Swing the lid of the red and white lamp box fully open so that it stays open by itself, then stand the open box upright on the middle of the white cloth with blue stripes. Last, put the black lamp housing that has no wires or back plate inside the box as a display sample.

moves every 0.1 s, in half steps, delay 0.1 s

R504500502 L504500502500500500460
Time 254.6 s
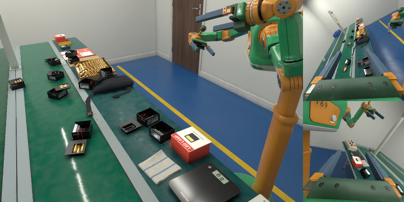C529 R566581516509507401406468489080e612573574 L544533435437530572576542549080e598563391

L493510505502500496460
L475524514502500492460
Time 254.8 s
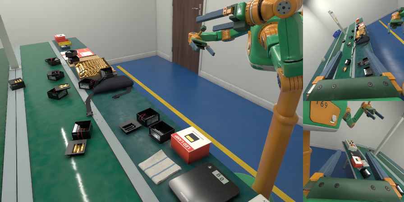C529 R566581516509507401406468489080e612573574 L543534435438530572577541549054e598563391

L457544520505500487467
L447562528507500483500
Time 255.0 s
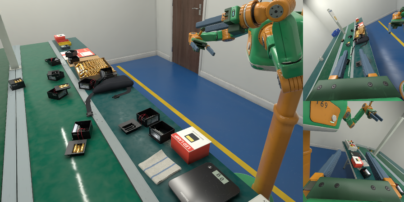C529 R566581516509507401406468489080e612573574 L538538437439532573579537550021e598564392

L440570532508498481500
L440574532510496481500
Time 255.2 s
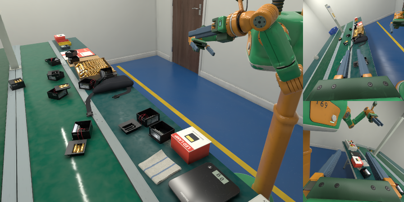C529 R566581516509508401406468489080e612573574 L531546441442534574581529551021e598564392

L443574531510494481500
L445574532511494483500
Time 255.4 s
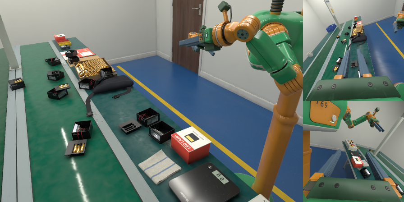C529 R566581516509508401406468489080e612573574 L524554444443535575582521553021e598564392

L445576534510492485500
L446580533510490485500
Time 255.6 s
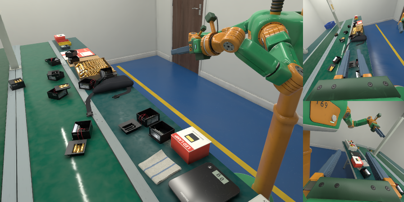C529 R566581516509508401406468489080e612573574 L518562448444535575582513555021e596563392

L450582530511486483500e479470498
L455580528509482482500e473462499
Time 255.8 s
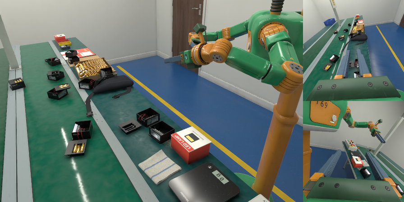C529 R566581516509508401406468489080e612573574 L512571452443535574580506559021e594561392

L466576525508480486500e472460501
L479568518507478488500e476460503
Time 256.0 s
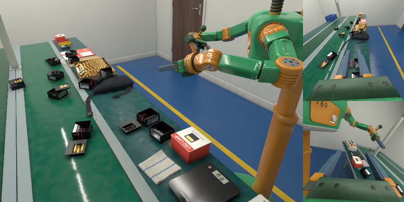C529 R566581516509508401406468489080e612573574 L508580455440536571576499565021e591556392

L491564509507476490500
L499558502508476493500
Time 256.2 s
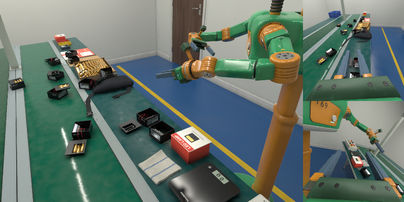C529 R566581516509508401406468489080e612573574 L506587456435537567570494571021e589554392

L507558495511474492500
L513560489511470492500
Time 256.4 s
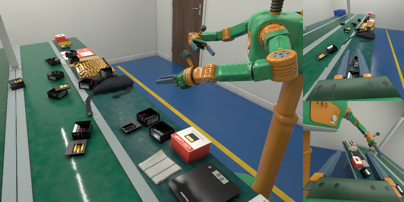C529 R566581516509508401406468489080e612573574 L507593456430535562563489577021e589554392

L518564487510468490500
L520564488509468487500
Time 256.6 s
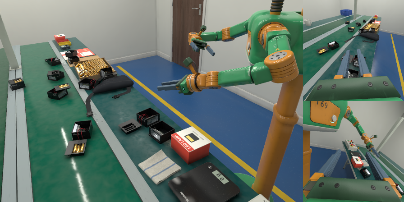C529 R566581516509508401406468489080e612573574 L508600455424535555553483583021e589556393

L527552487505468487500
L533538486502468488500
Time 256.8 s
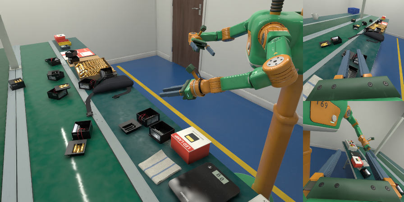C529 R566581516509507401406468489080e612573574 L510606454420537546541479589021e589559393

L538532479498468487500
L543530475494468486500
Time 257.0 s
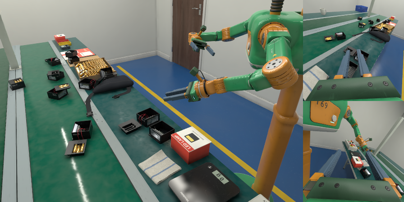C529 R566581516509507401406468489080e612573574 L514609452416541536529477593021e589560393

L545532474494468486500
L547536475494468486500
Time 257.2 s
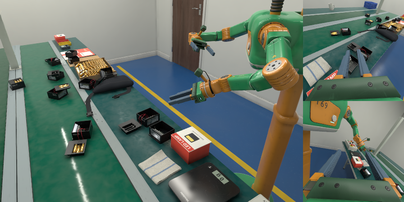C529 R566581516509507401406468489080e612573574 L519613449415547525516478596021e590562393

L547538475494468486500
L549538476493468487500
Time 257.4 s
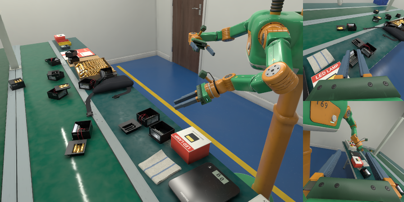C529 R566581516510507401406468489080e612573574 L524617446416552514503480598021e591566394

L551540477493468487500e509554521
L553540476493466487500e511556526
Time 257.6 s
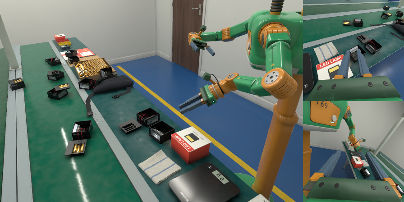C529 R566581516510507401406468489080e612573574 L530621444417556502491483598021e592571396

L557540478491468486500
L561542478490468485500
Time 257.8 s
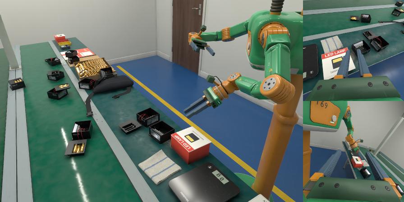C529 R566581516509507401406468489080e612573574 L536626442421560491478487597021e594577399

R503500499 L568542479489468487500
L573538482488468489500
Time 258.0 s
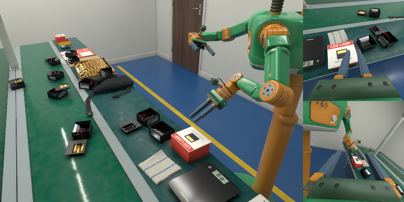C529 R566581516509507401406468489080e612573574 L543630439426564479467492594021e597583403

L565530485489474492500
L551520489492480494500
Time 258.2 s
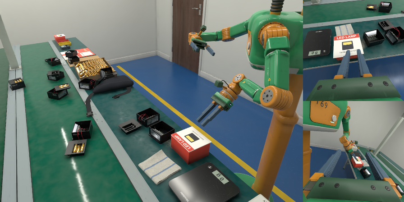C529 R566581516510507401406468489080e612573574 L550634438431565469457498590021e600588407

L533512493496488495500
hold
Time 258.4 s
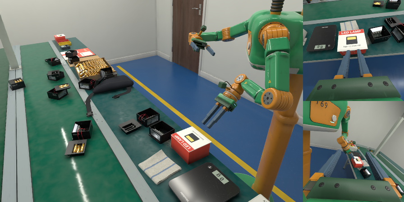C529 R566581516509507401406468489080e612573574 L554635437433566464453500588021e602590408

L503502499500498500500
hold
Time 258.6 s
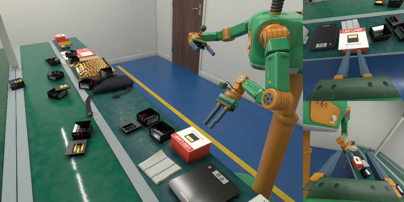C529 R566581516509507401406468489080e612573574 L554635437434566464452500588021e602590409

hold
L497514496
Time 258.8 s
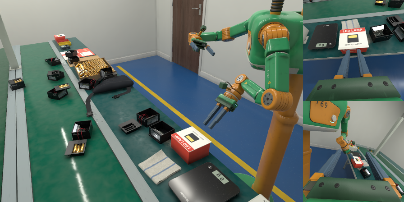C529 R566581516509507401406468489080e612573574 L554636437434566464452500588021e602591409

L494538494
L490550493
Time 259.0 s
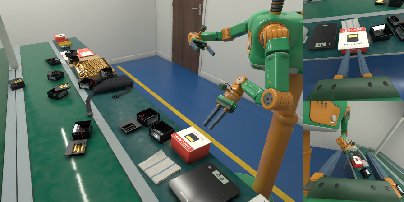C529 R566581516509507401406468489080e612573574 L554639437434565464452500588021e602591409

L487548491501502498500
L483538489
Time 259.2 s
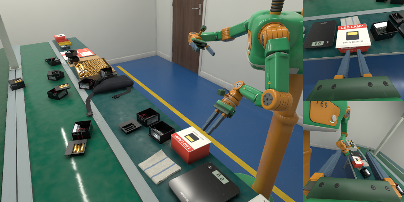C529 R566581516509507401406468489080e612573574 L552645436434565464452501588021e602591410

L480526487
L483506489
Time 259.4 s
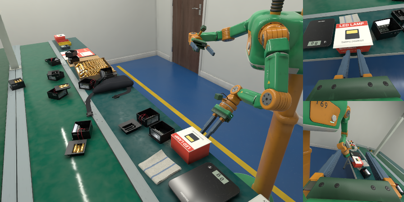C529 R566581516509507401406468489080e612573574 L549648434434566464453501588021e601591410

L492486494
L496472498
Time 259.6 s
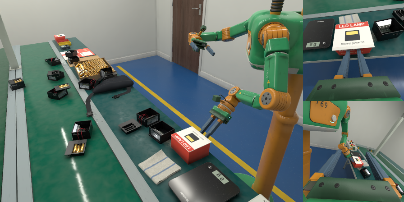C529 R566581516509507401406468489080e612573574 L548647433434566464453500588021e601590409

L498464499
L494458494
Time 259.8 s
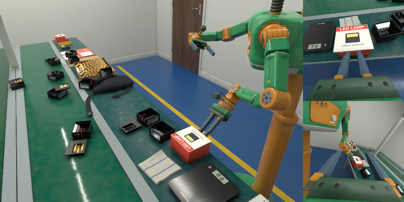C529 R566581516509507401406468489080e612573574 L548643433434566465453500588021e600589407

L489454492500500500500
L484458492
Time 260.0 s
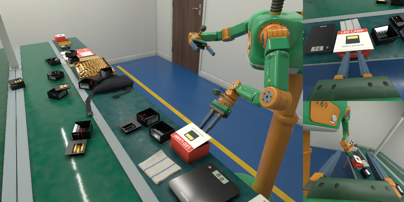C529 R566581516509507401406468489080e612573574 L547638433434567465453500588021e599587406

L482462491
L476462485500498500500
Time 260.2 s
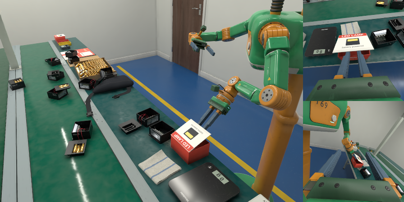C529 R566581516509507401406468489080e612573574 L544634432434567465453500588021e597585404

L469460481
L466462479500500500500
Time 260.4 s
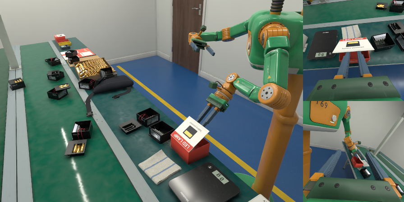C529 R566581516509507401406468489080e612573574 L541630430435567465452500588021e595582403

L464468479
L464476479500500500500
